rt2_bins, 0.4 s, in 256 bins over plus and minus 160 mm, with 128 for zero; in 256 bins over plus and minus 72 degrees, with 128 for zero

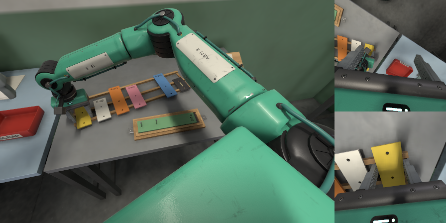R 627 41 23, 0 0 -100, 14 99 0, 54. L 462 153 319, 0 0 -100, 0 100 0, 110. Base. Camera 119 -42 512, 53 -36 -77, -56 -83 0

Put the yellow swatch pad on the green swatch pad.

0 120 119 160 128 128 114 152 128 128 128 128 128 128 0 128 128 128
